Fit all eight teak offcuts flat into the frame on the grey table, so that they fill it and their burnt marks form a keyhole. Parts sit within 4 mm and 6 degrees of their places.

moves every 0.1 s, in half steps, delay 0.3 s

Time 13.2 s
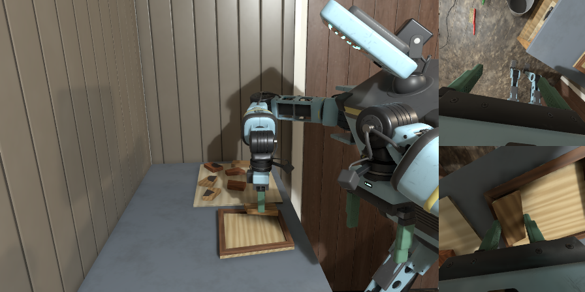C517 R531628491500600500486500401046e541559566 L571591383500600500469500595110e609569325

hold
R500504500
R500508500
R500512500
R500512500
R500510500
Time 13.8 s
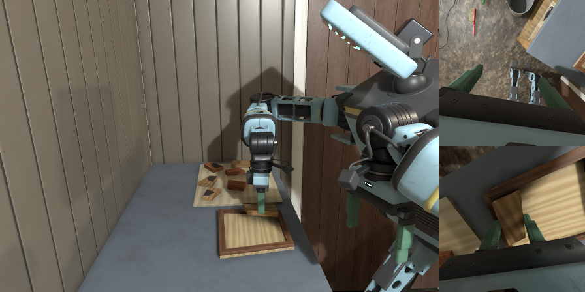C517 R531629491500600500486500401046e541559566 L571591383500600500469500595110e609569325

R501508502
R503510503
R503508503
R501506502
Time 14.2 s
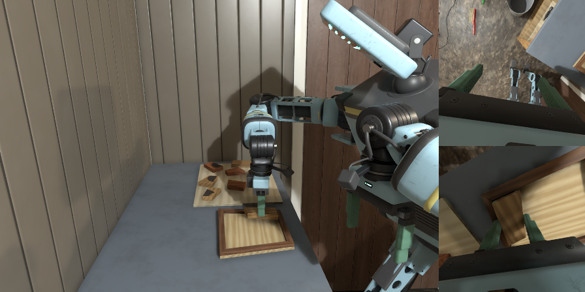C517 R531631491500600500486500401046e540560566 L571591383500600500469500595110e609569325

hold
hold
R500500500500502500510
R500500500500502500507
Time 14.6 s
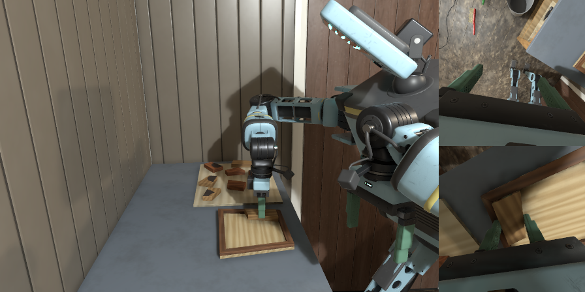C517 R532633491500600500486500401046e541561566 L571591383500600500469500595110e609569325

hold
R500492500
R499478504500500500503
R493460525
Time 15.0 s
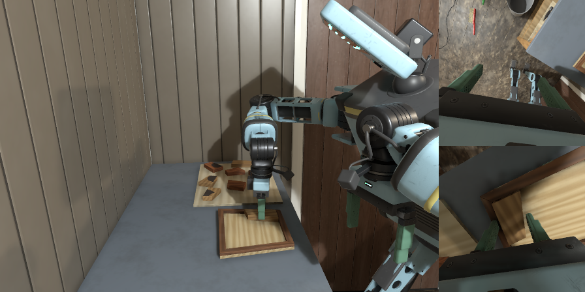C517 R532633491500600500485500401056e541561566 L571591383500600500469500595110e609569325

R485440553500504500505
R476444580500508500500
R471468603500510500505
R467488617502514499500
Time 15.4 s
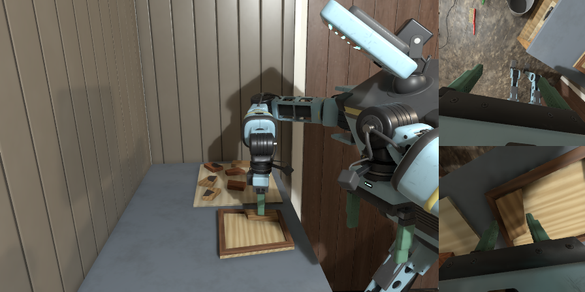C517 R531630492500600500485500401056e543559569 L571591383500600500469500595110e609569325

R465496619502516499505
R465500617500518500500
R467502617500518500500
R468504614502514499500
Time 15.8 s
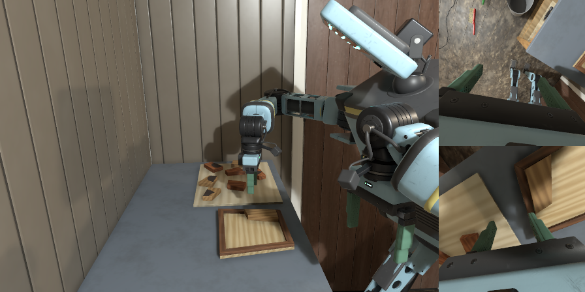C517 R525620515500600500477500403065e558558584 L571591383500600500469500595110e609569325

R468510608502510499500
R476516585500508500500
R485518553
R491514526502502501500
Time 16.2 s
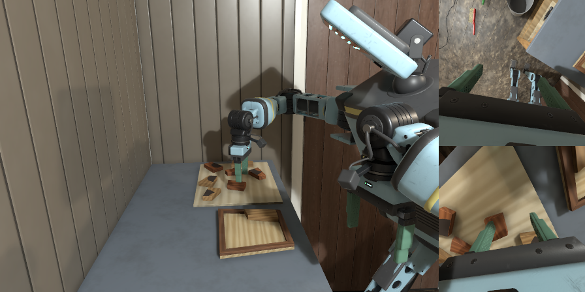C517 R517620541501600500465500406070e573560594 L571591383500600500469500595110e609569325

hold
hold
R500500500500500500500
hold
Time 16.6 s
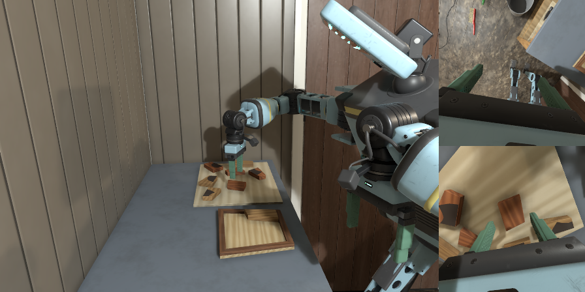C517 R513624554501600500462500408070e577560596 L571591383500600500469500595110e609569325

hold
R499504498
R497512497
R498528499
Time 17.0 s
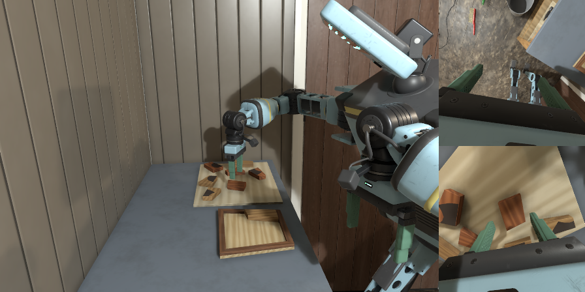C517 R513624554501600500461500408070e577560596 L571591383500600500469500595110e609569325

R498542501
R500540500
R500528500
R500514500
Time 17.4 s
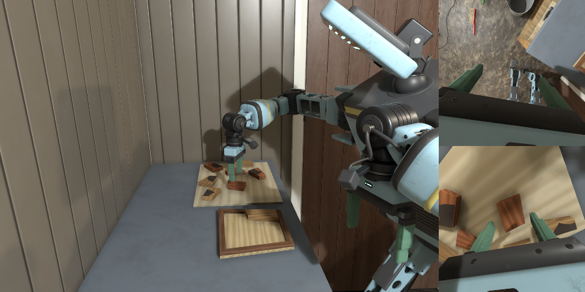C517 R513626554501600500461500408070e576561595 L571591383500600500469500595110e609569325

R500506500
hold
R500500500500500500460
R500498500500500500460
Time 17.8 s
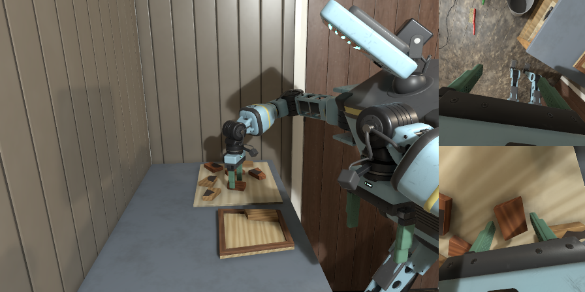C517 R513634554501600500461500408070e575561595 L571591383500600500469500595110e609569325

R500498500500500500460
R500500500500500500460
R500500500500500500490
R500500500500500500490
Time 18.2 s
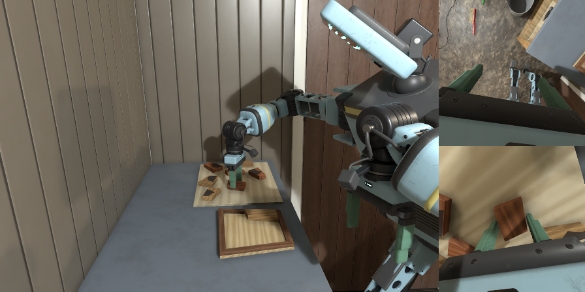C517 R513634554501600500461500408053e575561595 L571591383500600500469500595110e609569325

R500500500500500500490
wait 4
R500488500
R499472498500502500500
R501454496500512500500
R501444489500524500500
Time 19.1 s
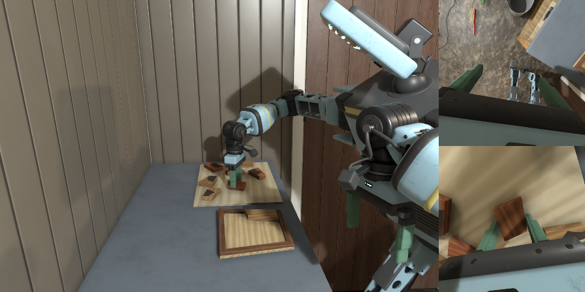C517 R513634554501600500461500408052e575561595 L571591383500600500469500595110e609569325

R500458479500542500500
R498478471500558500500
R498492459499566498500
R497498449498570499500
